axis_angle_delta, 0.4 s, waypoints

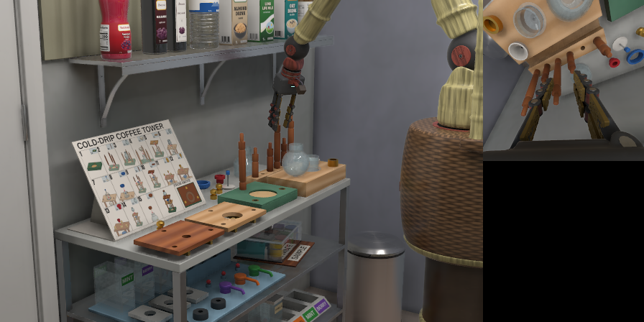R 694 -240 204, 28 -18 -94, 56 83 0, 40. Base. Camera -282 1963 657, 44 -87 -24, -89 -45 0

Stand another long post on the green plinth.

position: 1.6 -3.2 -0.2; rotation: -0.10 0.00 -1.00 3.0
base: 0.0 0.0 0.0
